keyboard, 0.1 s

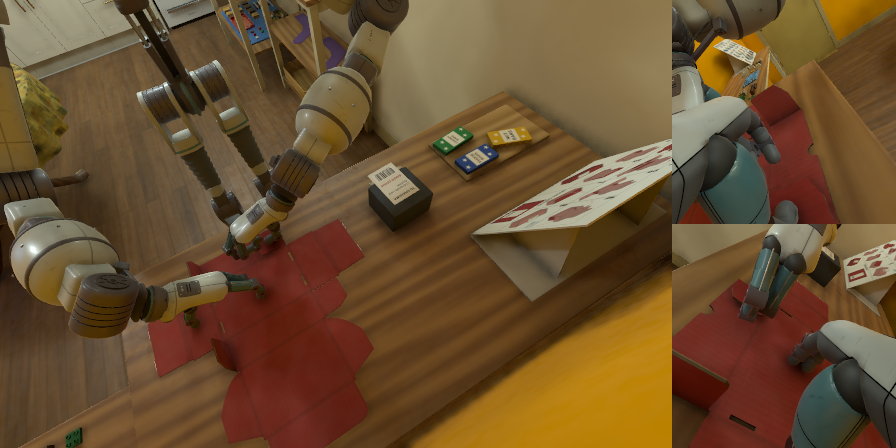R -335 674 204, 4 100 -6, 89 -1 45, 119, tips 17 -21 147, 30 137 149, 6 138 147. L -282 674 347, -17 98 -12, 79 21 57, 30, tips 23 -24 134, 24 -94 137, 9 -54 93. Base. Camera 688, -10 85 52, 99 11 0

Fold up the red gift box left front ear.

L> d3 r12 w1 z3
